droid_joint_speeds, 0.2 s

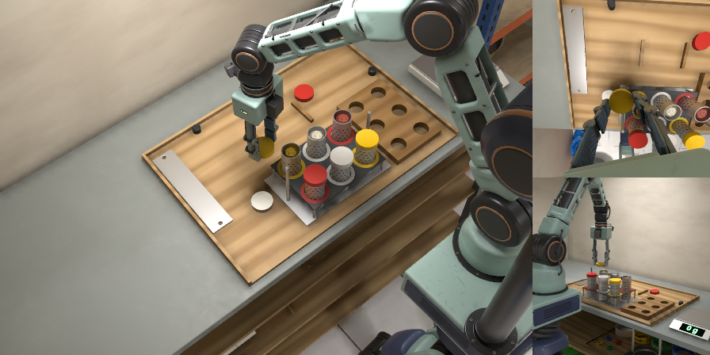R joints -2 31 25 95 -15 57 15, 512 177 166, 0 0 -100, 29 -96 0, 49. Torso joints 402. Base. Camera -191 656 1286, 46 -32 -83, -62 -78 -5

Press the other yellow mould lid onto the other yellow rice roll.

[0.20, -0.39, -0.11, 0.50, 0.19, -0.17, 0.28, 0.73, 0.000, 0.000, 0.000, 0.00]
